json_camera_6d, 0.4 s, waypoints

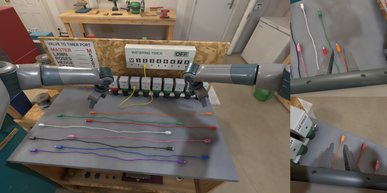R 341 36 774, 49 56 67, 17 69 -71, 30. L -309 47 782, -48 54 69, 24 -67 70, 30. Base. Head 4 44. Camera 670, 0 -72 -70
{"right": {"position": [0.341, 0.036, 0.774], "rotation": [0.854, -0.462, -0.239, 0.174, 0.687, -0.706], "gripper": 0.030}, "left": {"position": [-0.309, 0.047, 0.782], "rotation": [-0.843, -0.502, -0.195, 0.240, -0.674, 0.699], "gripper": 0.030}, "base": [0.000, 0.000, 0.000], "head": [0.069, 0.769]}

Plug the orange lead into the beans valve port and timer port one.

{"right": {"position": [0.394, 0.071, 0.799], "rotation": [0.868, -0.348, -0.354, -0.009, 0.701, -0.713], "gripper": 0.030}, "left": {"position": [-0.326, 0.066, 0.805], "rotation": [-0.866, -0.364, -0.342, 0.010, -0.697, 0.717], "gripper": 0.030}, "base": [0.000, 0.000, 0.000], "head": [0.068, 0.769]}
